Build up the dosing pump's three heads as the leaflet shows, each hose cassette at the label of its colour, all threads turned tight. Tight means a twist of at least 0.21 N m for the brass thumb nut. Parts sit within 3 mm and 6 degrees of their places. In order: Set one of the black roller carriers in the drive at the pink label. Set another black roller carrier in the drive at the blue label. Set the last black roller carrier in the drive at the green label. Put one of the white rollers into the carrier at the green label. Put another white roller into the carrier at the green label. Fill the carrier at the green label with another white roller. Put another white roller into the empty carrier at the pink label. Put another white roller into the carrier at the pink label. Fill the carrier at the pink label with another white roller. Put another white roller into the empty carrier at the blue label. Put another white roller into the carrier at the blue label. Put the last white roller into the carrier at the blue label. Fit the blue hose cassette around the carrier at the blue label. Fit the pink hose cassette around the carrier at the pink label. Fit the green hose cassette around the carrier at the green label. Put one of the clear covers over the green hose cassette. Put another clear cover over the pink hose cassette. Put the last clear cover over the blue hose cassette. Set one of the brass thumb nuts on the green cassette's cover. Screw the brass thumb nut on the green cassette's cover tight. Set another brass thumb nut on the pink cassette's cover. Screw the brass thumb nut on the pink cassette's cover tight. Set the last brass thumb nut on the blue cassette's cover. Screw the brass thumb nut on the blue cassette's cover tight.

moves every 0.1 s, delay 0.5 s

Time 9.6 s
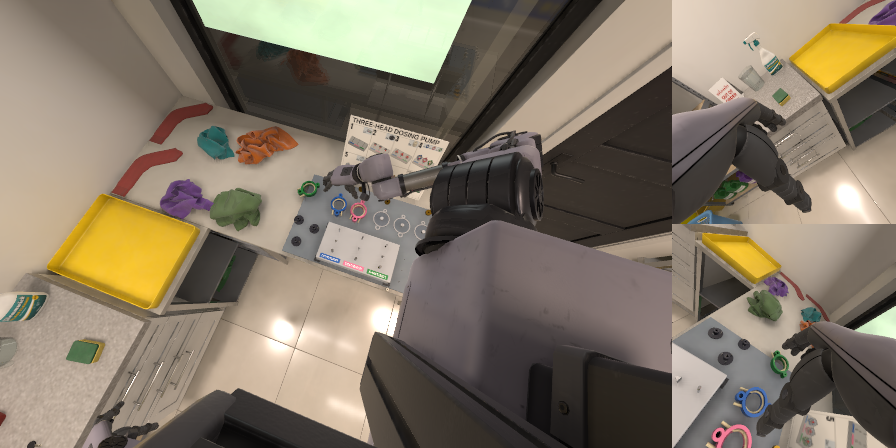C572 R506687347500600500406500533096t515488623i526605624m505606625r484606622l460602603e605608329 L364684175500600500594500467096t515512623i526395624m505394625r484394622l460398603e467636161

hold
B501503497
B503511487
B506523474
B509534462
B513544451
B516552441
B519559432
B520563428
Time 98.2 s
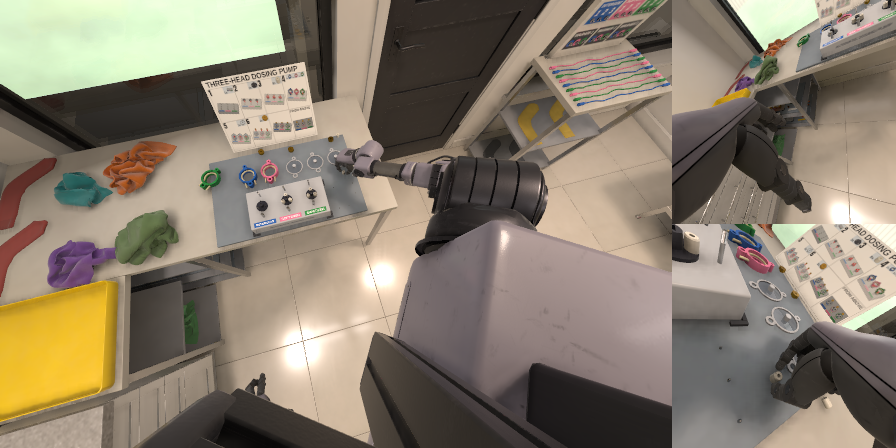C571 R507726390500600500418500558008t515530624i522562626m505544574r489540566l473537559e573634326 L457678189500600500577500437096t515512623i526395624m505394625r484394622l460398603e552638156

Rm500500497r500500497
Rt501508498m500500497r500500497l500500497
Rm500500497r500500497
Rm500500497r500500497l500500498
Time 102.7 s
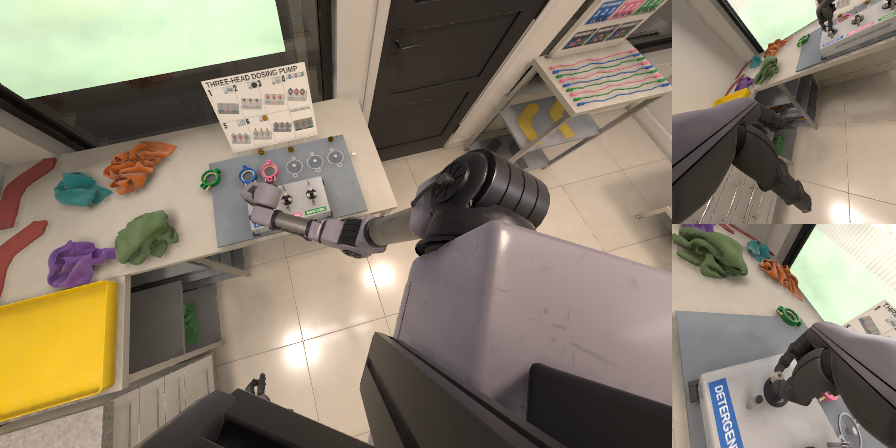C571 R419708340494600501418495558002t514534624i521556626m505545565r488542557l472539552e512646289 L457678189500600500577500437096t515512623i526395624m505394625r484394622l460398603e552638156

Ri500501500
Rt500497500i500503500
Rt500495500i501507500m500499503r500499503l500499502
Rt500496500m500499505r500499505l500499504
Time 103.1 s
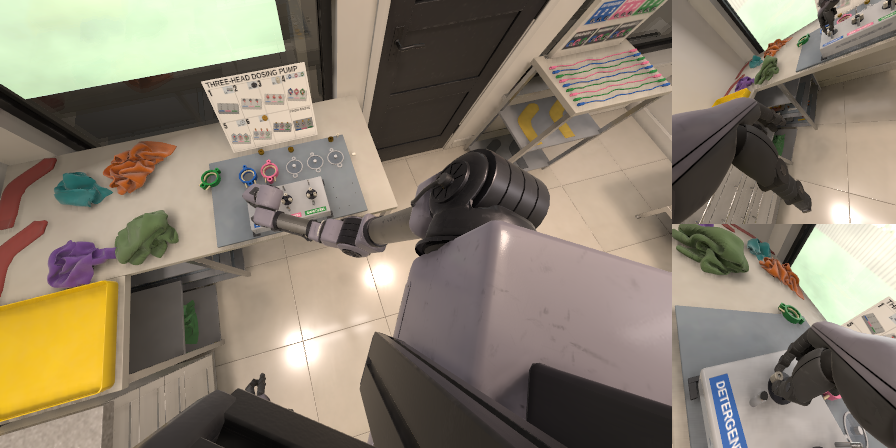C571 R419711340494600501418494557004t514533624i521558626m505545565r488542557l472539552e512646289 L457678189500600500577500437096t515512623i526395624m505394625r484394622l460398603e552638156

Rt500499500i500503500m500500506r500498506l500499505
Rm500500506r500499505l500499504
R500499500t501501500l500499503
R502492499r500500502
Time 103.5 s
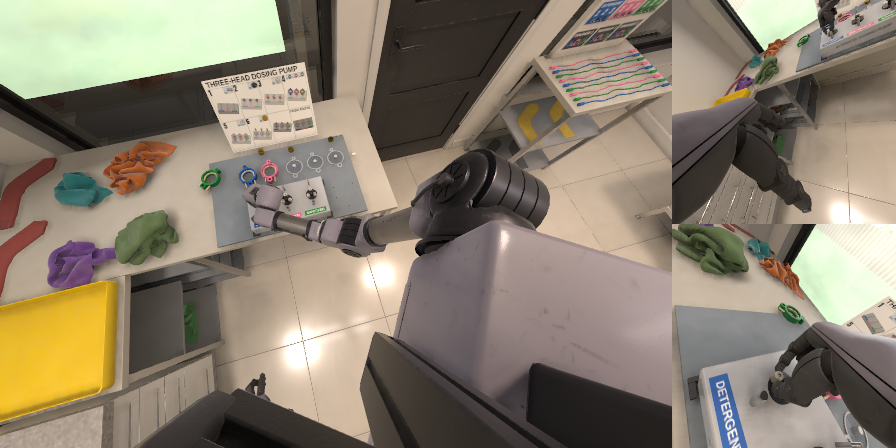C571 R419711340494600501418494558007t514530624i522560626m505545565r488542557l472539552e512646289 L457678189500600500577500437096t515512623i526395624m505394625r484394622l460398603e552638156

R505486498t500499500i500501500m500500501l500500501
R512486496500496501500t500498500i500502500
R518491494500491503500
R523496493500481506500
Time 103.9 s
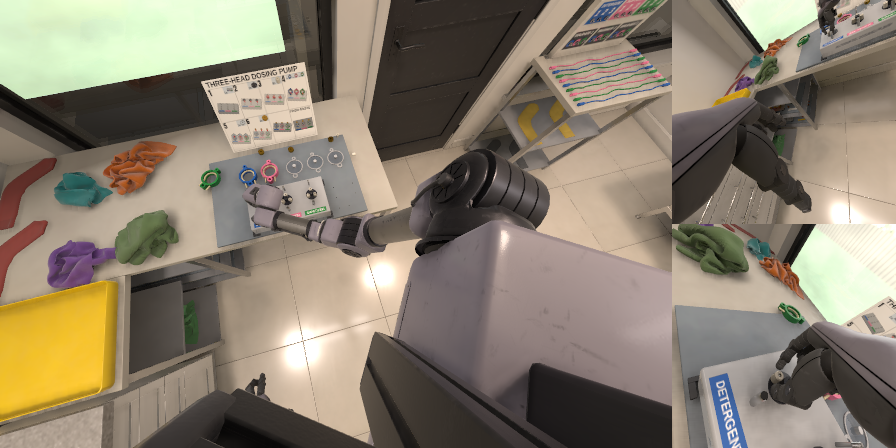C571 R419711340494600501418494558011t514528624i522564626m505544572r489540564l473538558e512646289 L457678189500600500577500437096t515512623i526395624m505394625r484394622l460398603e552638156

R523498493501472509500
R528497492502466511500
R532497490503465512500
R536497488504465513500
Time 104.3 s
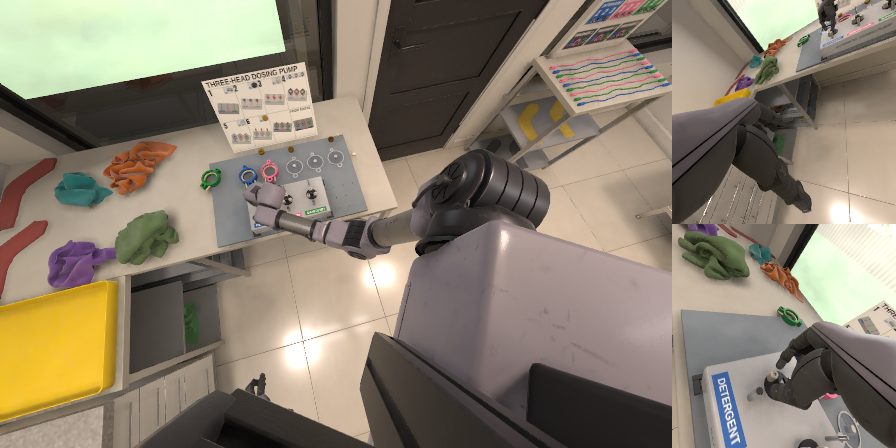C571 R422707338493600501416493554013t515527624i522566626m505544574r489540566l473537559e515648288 L457678189500600500577500437096t515512623i526395624m505394625r484394622l460398603e553638156

R538497487505465514500
R538496487507465514500
R537496488508467514500
R537497488509467514500
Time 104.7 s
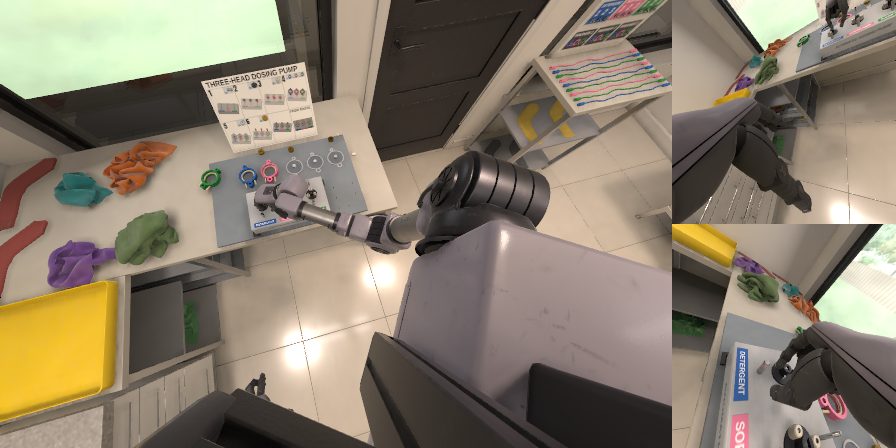C571 R432705335481598498403481518014t515527624i522566626m505544574r489540566l473537559e532651292 L457678189500600500577500437096t515512623i526395624m505394625r484394622l460398603e552638156

R538497488510468514500
R538497488511468515500
R537498488512469515500
R537498489514470515500
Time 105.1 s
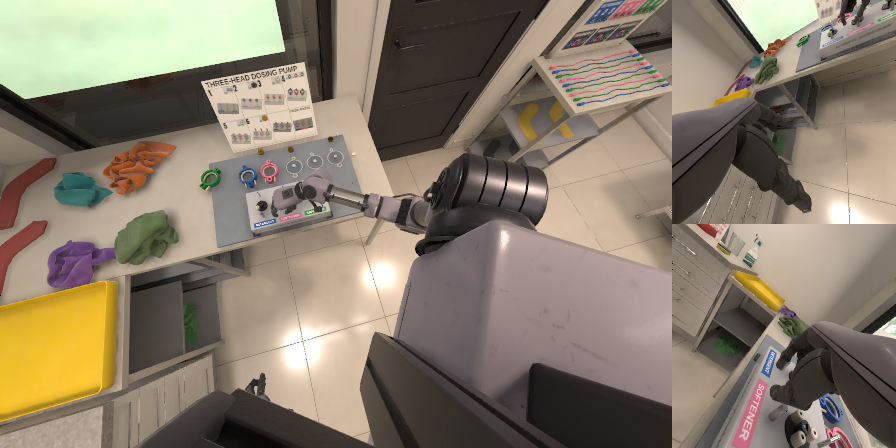C571 R447704329464593494412464468014t515527624i522566626m505544574r489540566l473537559e553649306 L457678189500600500577500437096t515512623i526395624m505394625r484394622l460398603e552638156

R537498488515471516500
R537498488516472516500
R535499489516474515500
R529499492514479512500
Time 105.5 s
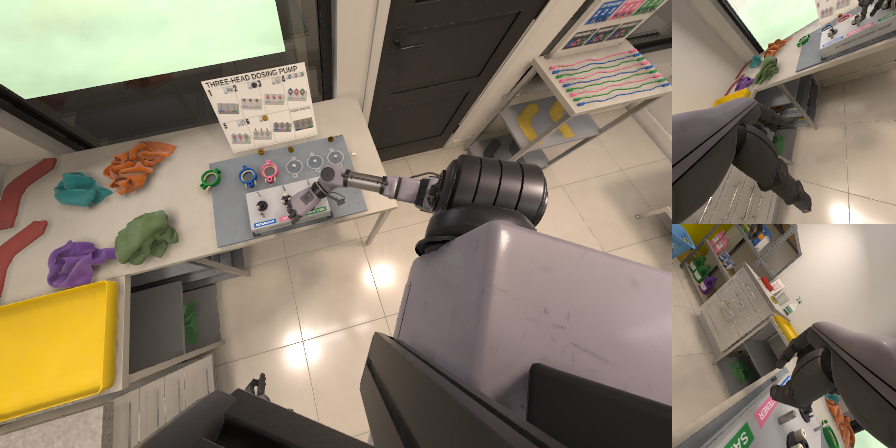C571 R462702323450586489445458428014t515527624i522566626m505544574r489540566l473537559e566642318 L457678189500600500577500437096t515512623i526395624m505394625r484394622l460398603e552638156

R521499494511485509500
R510500497506492505500
hold
R500500500
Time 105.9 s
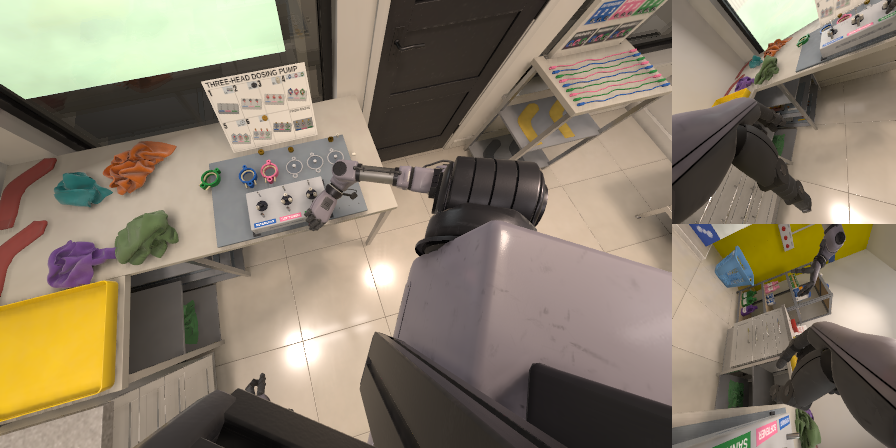C571 R477701318437576484487470406014t515527624i522566626m505544574r489540566l473537559e574635324 L457678189500600500577500437096t515512623i526395624m505394625r484394622l460398603e552638156

hold
hold
B500495500
B500487500
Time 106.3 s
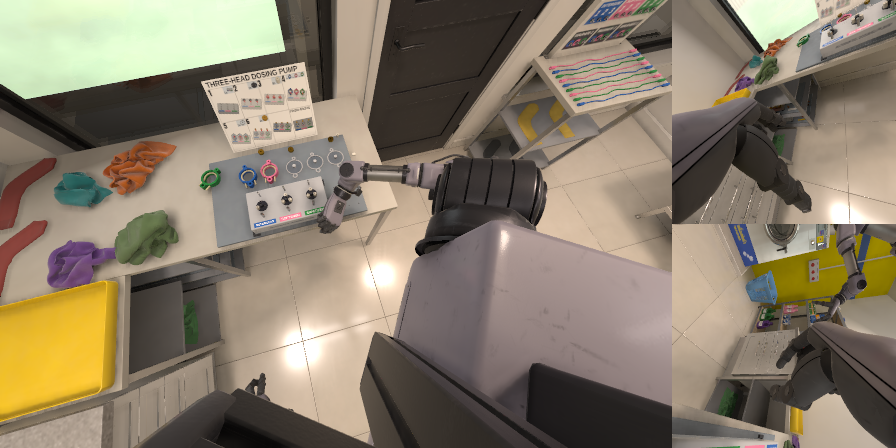C571 R484700315431571482508483402014t515527624i522566626m505544574r489540566l473537559e580631325 L457678189500600500577500437096t515512623i526395624m505394625r484394622l460398603e552638156

B500477499
B501467499
B501458499
B500449499
B500444499
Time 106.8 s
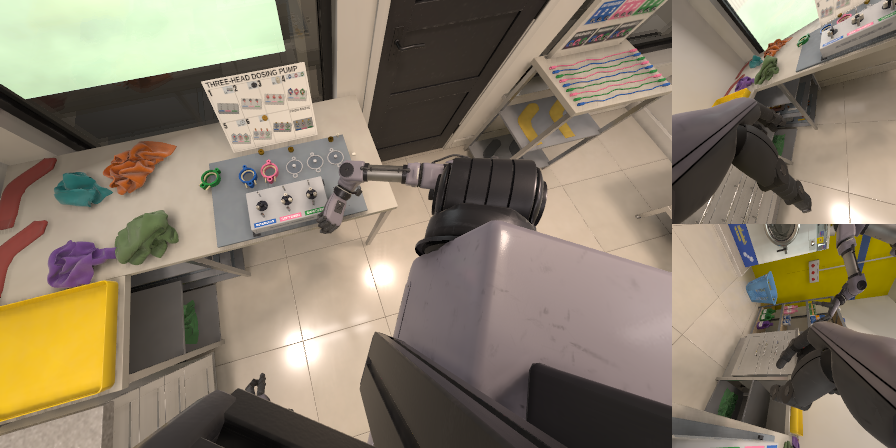C571 R484700315432571482508482402014t515527624i522566626m505544574r489540566l473537559e580631326 L457678189500600499577500437096t515512623i526395624m505394625r484394622l460398603e553638156

B500437499
B501433499
B500429499
B500429499
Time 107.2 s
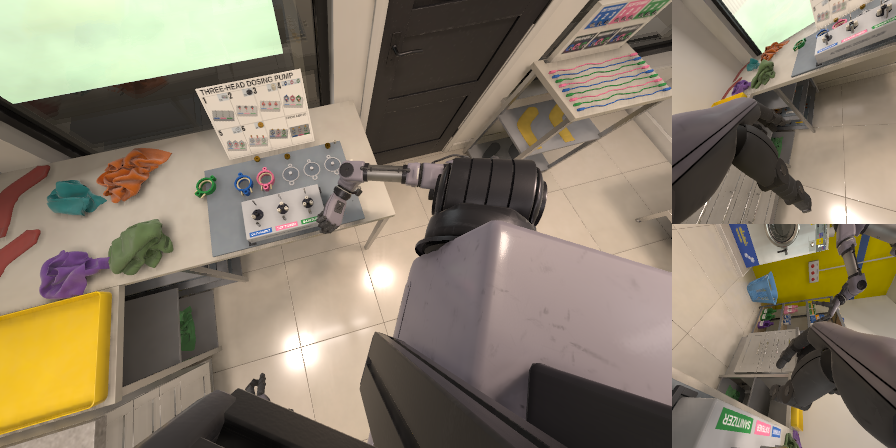C572 R484694316432571482508482402014t515527624i522566626m505544574r489540566l473537559e580625326 L457672189500600500577500436096t515512623i526395624m505394625r484394622l460398603e552631156

B500427499
B501428498
B501432498
B501436499
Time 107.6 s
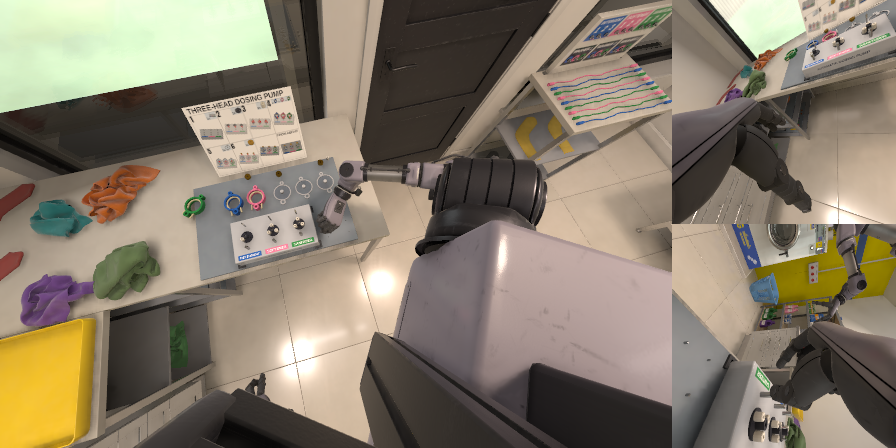C572 R483697321432571482508482402014t515527624i522566626m505544574r489540566l473537559e580628330 L456675194500600500577500436096t515512623i526395624m505394625r484394622l460398603e551634161

B500441499
B500446499
B500454499
B500464499
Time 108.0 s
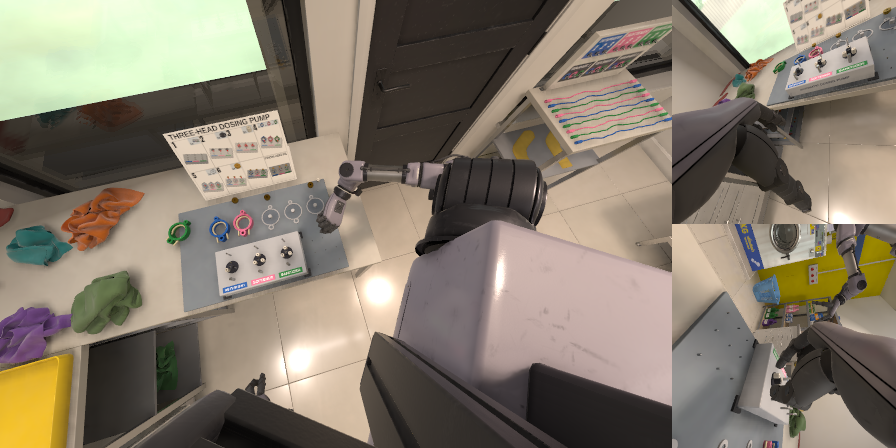C572 R488698317432571482508483402014t515527624i522566626m505544574r489540566l473537559e584630327 L461677190500600500577500437096t515512623i526395624m505394625r484394622l460398603e557636157

B500472500
B500482500
B500491500
hold
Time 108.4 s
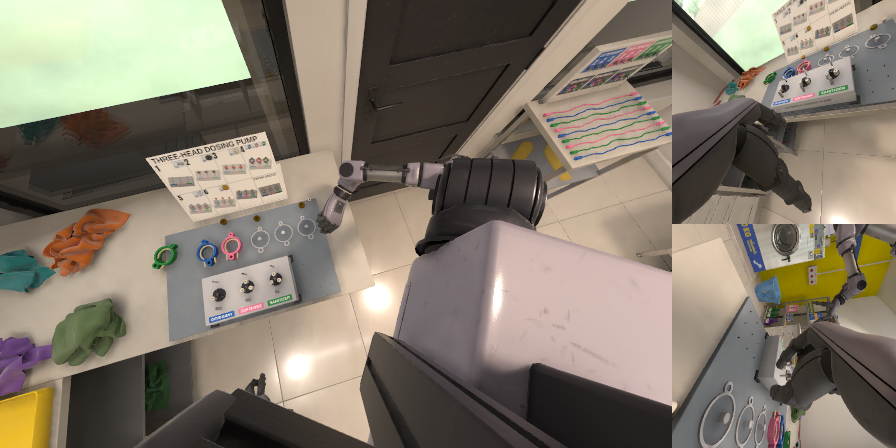C572 R485702318432571482508482402014t515527624i522566626m505544574r489540566l473537559e581633329 L459680192500600500578500437096t515512623i526395624m505394625r484394622l460398603e554640159

hold
hold
hold
R500515500
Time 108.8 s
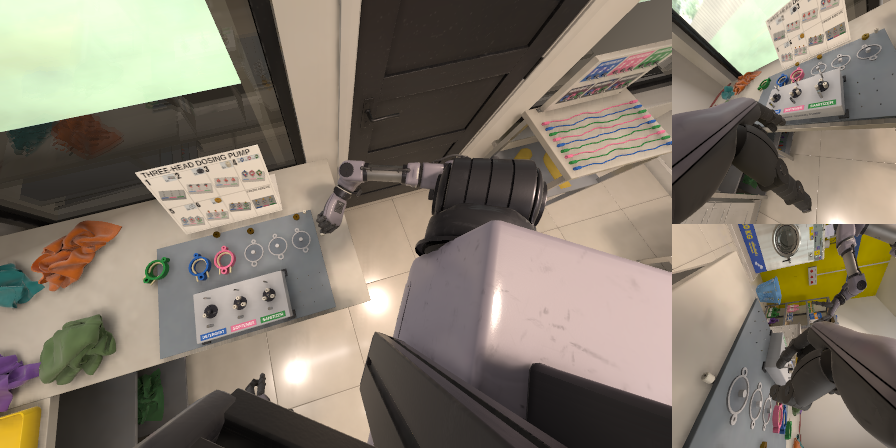C571 R488698317432571482508482402014t515527624i522566626m505544574r489540566l473537559e584630327 L461677190500600500578500437096t515512623i526395624m505394625r484394622l460398603e557636157

R500531500
R500545499
R500550500501500500500
R501545500
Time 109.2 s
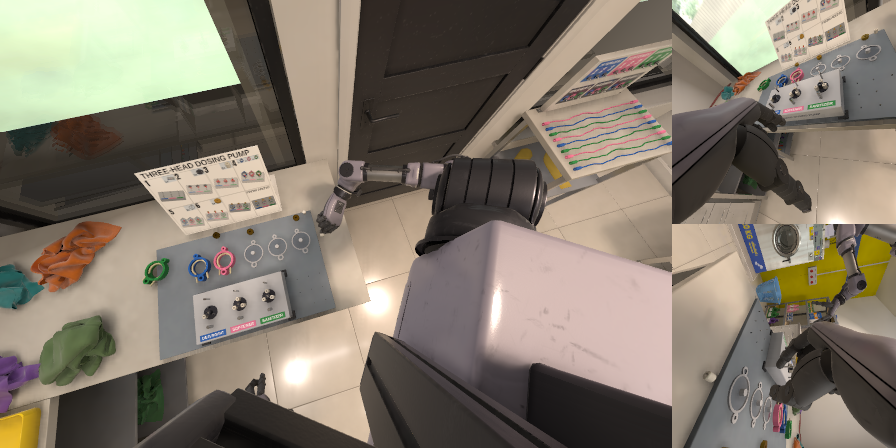C571 R487699316432571482508482402014t515527624i522566626m505544574r489540566l473537559e583630326 L461677189500600500578500437096t515512623i526395624m505394625r484394622l460398603e556636157

R500533499
R501517500
R500506501
hold
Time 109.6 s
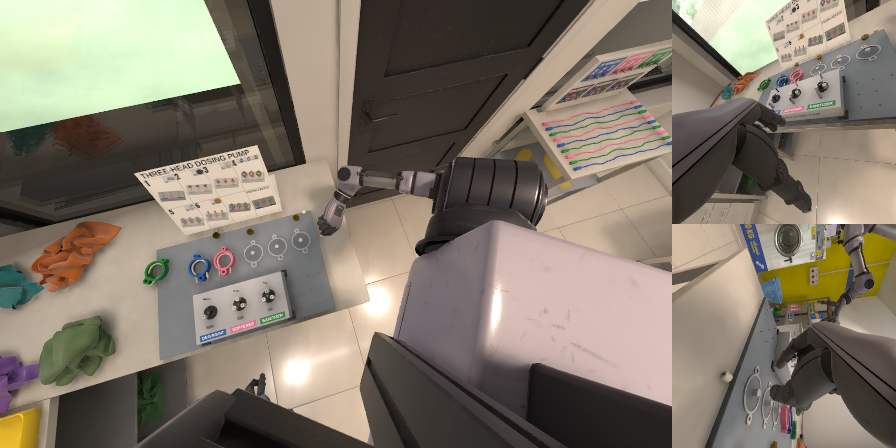C571 R488709316432570481508482402014t515527624i522566626m505544574r489540566l473537559e578636321 L461676189500600499578500437096t515512623i526395624m505394625r484394622l460398603e556636157

hold
hold
R501506500
R501511501500499500500t500502500i500498500
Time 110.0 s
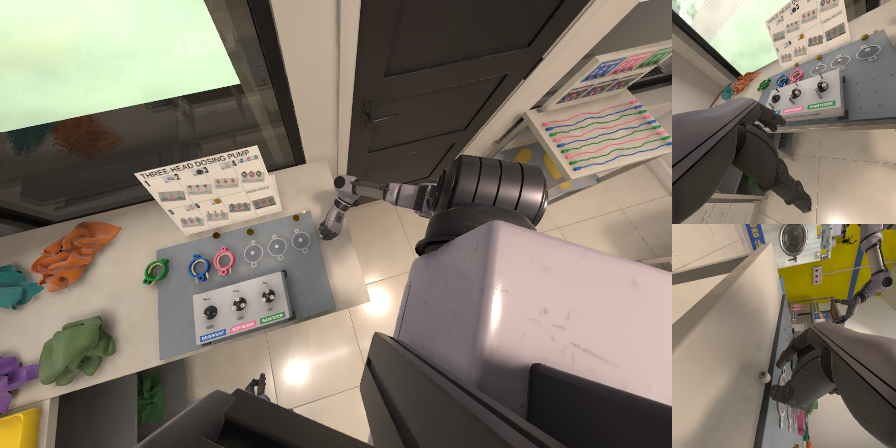C571 R488724316431570482509483402014t515527624i522566626m505544574r489540566l473537559e569642315 L461676189500600500578500437096t515512623i526395624m505394625r484394622l460398603e556636157

R501512500t500506500i499494500
R500509500
R501505500t500505500i499494500
Rt500504500i499494500
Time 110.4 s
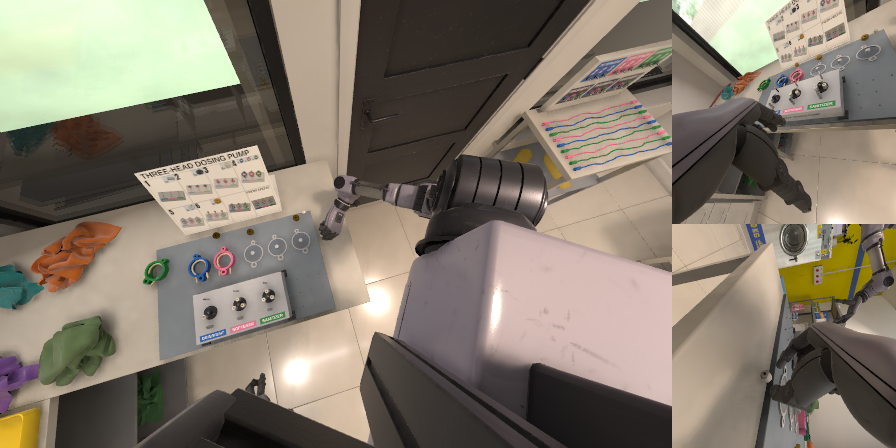C571 R488724316432571482508483402014t515527624i522566626m505544574r489540566l473537559e569642315 L461677189500600500578500437096t515512623i526395624m505394625r484394622l460398603e556636157

Rt500504500i499493499
Rt500504500i499492499
Rt501502499i500494498
Rt501507497i499490496m500500498r500500498l500500499
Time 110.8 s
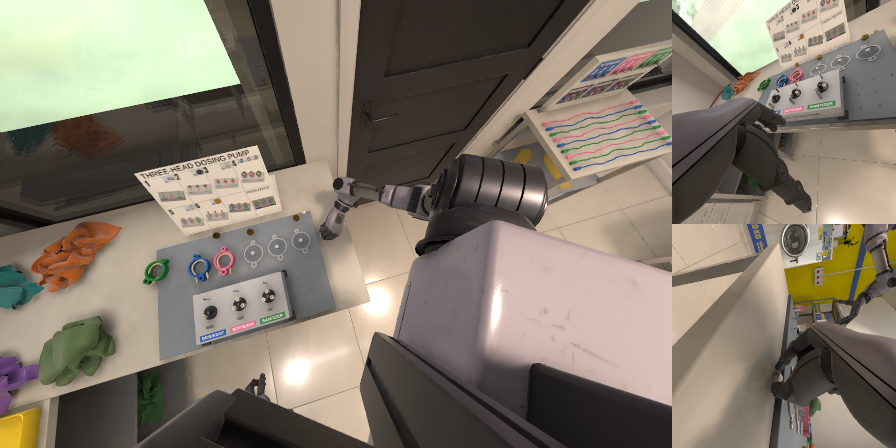C571 R488728316432571481509483402005t514532624i522561626m505544574r489540566l473537559e565643314 L461677189500600500578500437096t515512623i526395624m505394625r484394622l460398603e556636157

Rm500500497r500500497l500500497
Rt501508498m500500497r500500497
Ri499491497m500500497r500500497l500500498
Rt502507498m500500497r500500497l500500498
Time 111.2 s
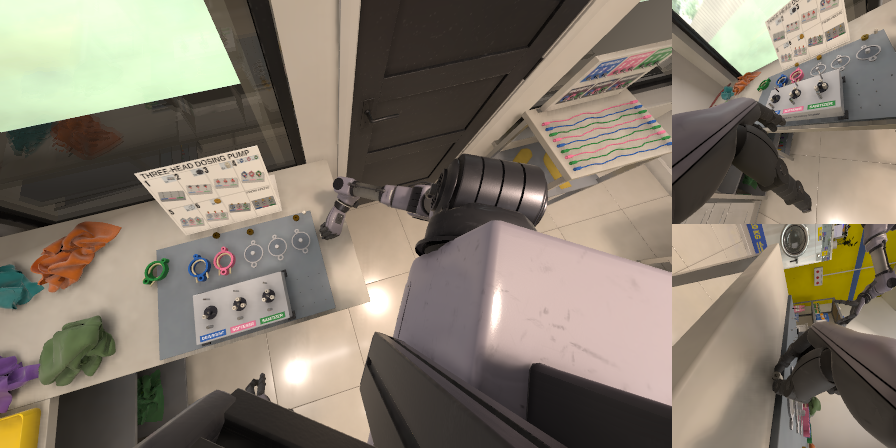C571 R488728316432570481509483402002t514534625i521558627m505544574r489540566l473537559e565643314 L461677189500600500578500437096t515512623i526395624m505394625r484394622l460398603e556636157

R500500500m500500497r500500497l500500498
R500492500
R500483499500501499500t502506499m500500497r500501498l500501498
R498484494499501497500t502504499i499494498m500500498l500501499
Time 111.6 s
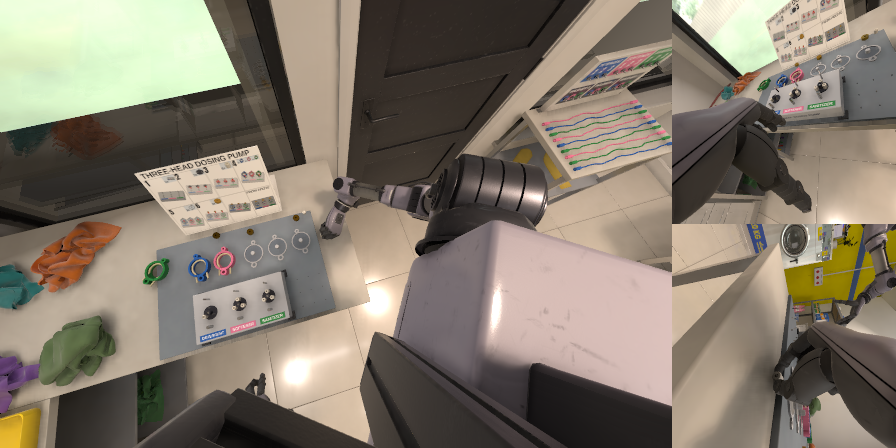C571 R488728316432570481509483402001t514535624i521557626m505544571r489540563l473537556e565643314 L461677189500600500578500437096t515512623i526395624m505394625r484394622l460398603e556636157

R496490488498502493500m500499500r500501500l500501500
R494496487496503489500t502506499m500500502r500500501
R495498489495505485500r500500502
R495498491495506482500
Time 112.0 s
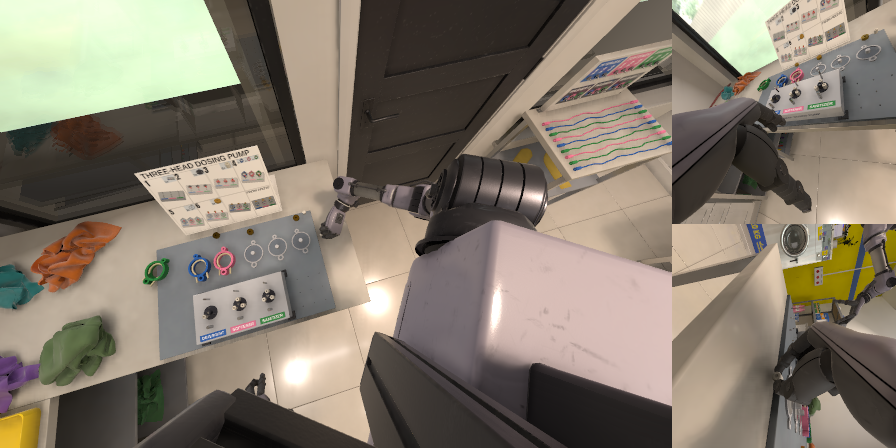C571 R488726316432571481509483402001t514535624i521557626m505544567r489540559l473537554e566643315 L461676189500600500578500437096t515512623i526395624m505394625r484394622l460398603e556636157

R495498490495506481500
R495498489495506482500
R495499489496506482500
R494499488497507482500
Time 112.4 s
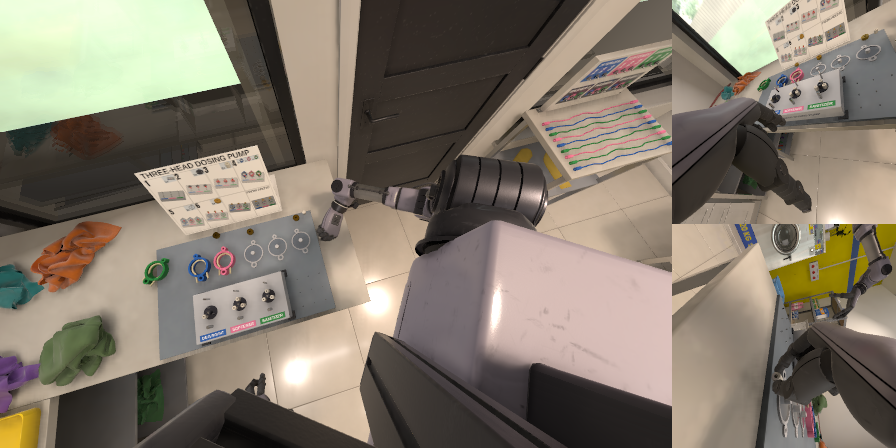C571 R487723312440578481503479402001t514534624i521557626m505544567r488541559l473539554e569642313 L461676189500600500578500437096t515512623i526395624m505394625r484394622l460398603e556636157

R494500487497507482500
R493500487498507482500
R493500487499507481500
R494500487499508481500
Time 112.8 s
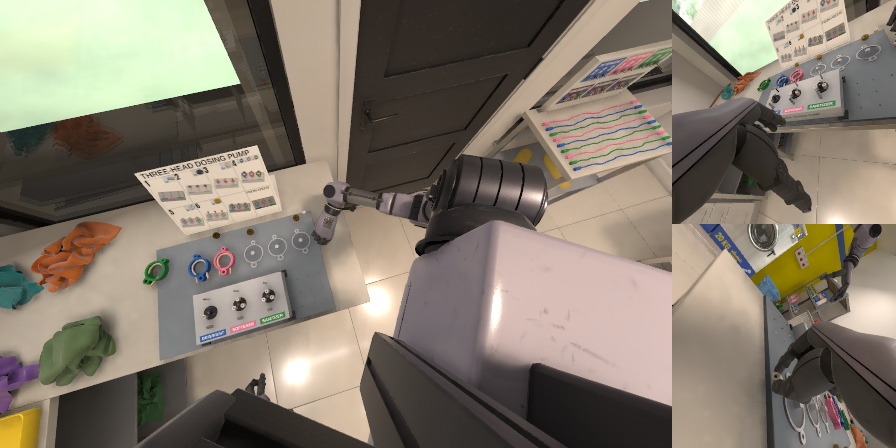C571 R486722308461590479488473405002t514534625i521557626m505544568r488541560l473539554e566645309 L461677189500600500578500437096t515512623i526395624m505394625r484394622l460398603e556636157

R494500487499508482500
R494500488500507482500
R494500488500507481500
R495501489501507481500
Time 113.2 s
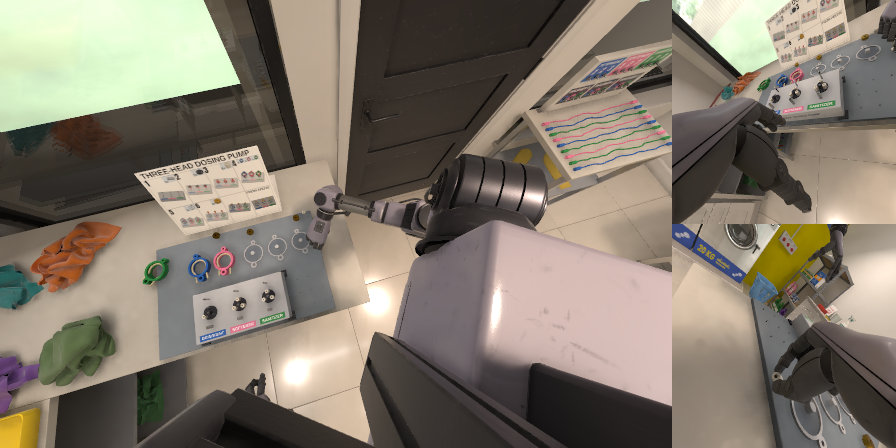C571 R484723303483596479471475408002t514534625i521557626m505544568r488541560l473539554e560647303 L461677189500600500578500437096t515512623i526395624m505394625r484394622l460398603e556636157

R495501491502507482500
R495501491502507482500
R495501492502507482500
R496501493503506483500
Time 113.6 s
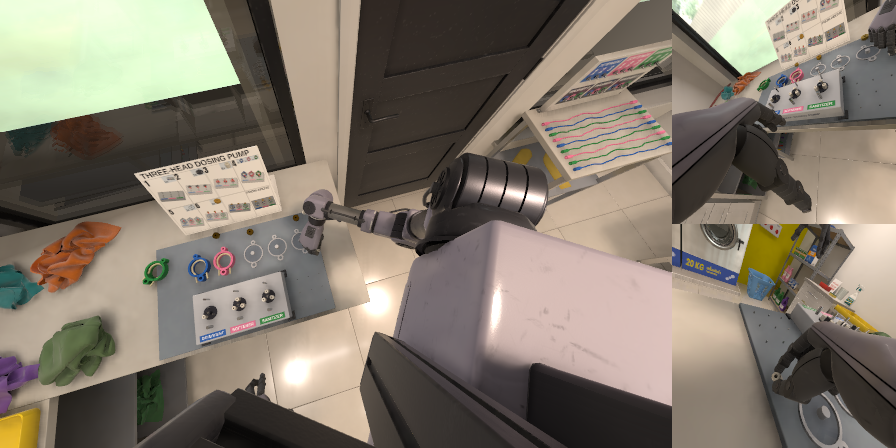C571 R482723297507597479456484412002t514534625i521557626m505544568r488541560l473539554e553650297 L461677189500600500578500437096t515512623i526395624m505394625r484394622l460398603e556636157

R496502493503505485500
R496503488502503491500
R498505484501502496500
R499506487
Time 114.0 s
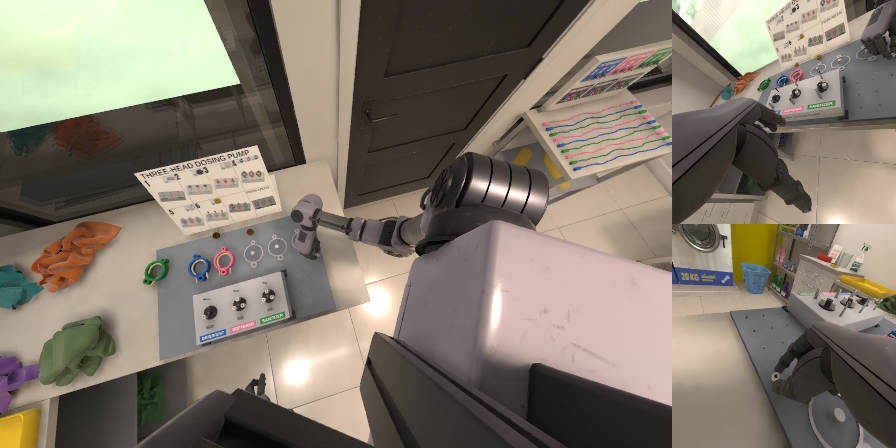C571 R481723293531593478444499417002t514534625i521557626m505544568r488541560l473539554e544651291 L461677189500600500578500437096t515512623i526395624m505394625r484394622l460398603e556636157

R500505495
R499503501
R500502501t502505499i500496499l500500501
Rt500502500i500499500l500500501
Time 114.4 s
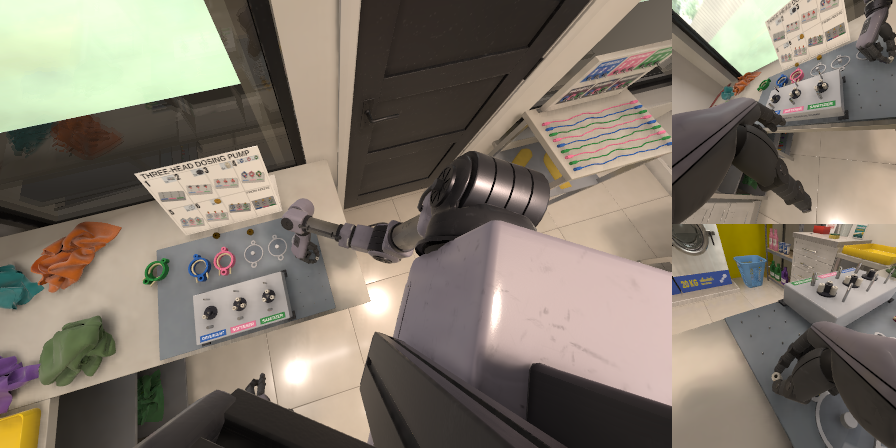C571 R480724289545587479440512421002t514534625i521557626m505544568r488541560l473539554e537650287 L461677189500600500578500437096t515512623i526395624m505394625r484394622l460398603e556636157

R501501500t500499500i500501500l500500499
Rl500500499
Rt500499500
Rt500499500i500501500
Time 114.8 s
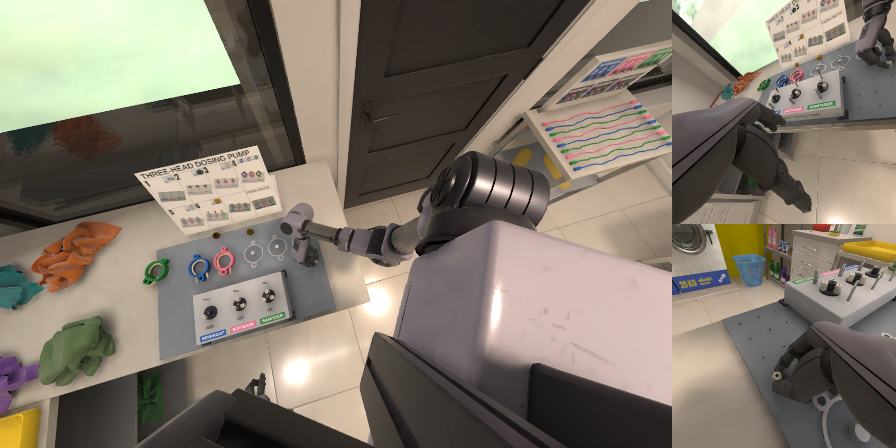C571 R480726287545587479440512421002t514534625i521557626m505544568r488541560l473539554e536650285 L461677189500600500578500437096t515512623i526395624m505394625r484394622l460398603e556636157

Rt500496500i500503500
Rt500493499i501508499m500500502r500500502l500500502
Rt501493499i501508499m500500504r500499504l500499504
Rt501497500m500500505r500499504l500499504
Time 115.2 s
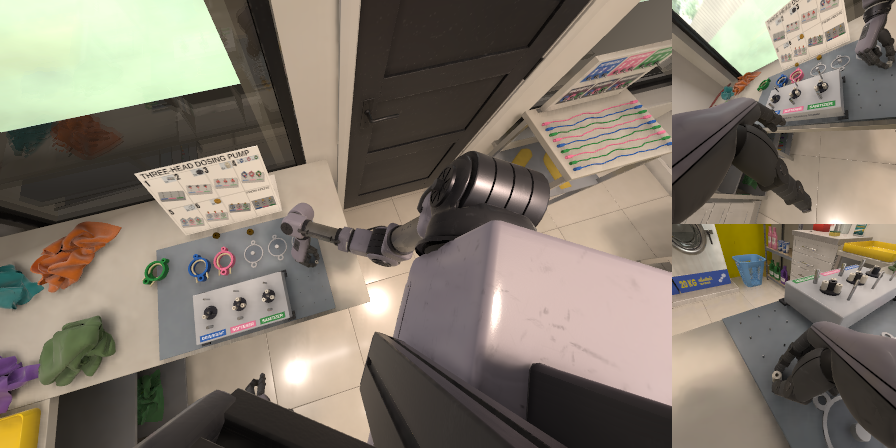C571 R480726287545587479440512421004t514533625i521558626m505544568r488541560l473539554e536650285 L461677189500600500578500437096t515512623i526395624m505394625r484394622l460398603e556636157

Ri500502500r500499503l500499503
Rt500501500m500500502l500500502
Ri500499501m500500501r500500501
Rr500500501
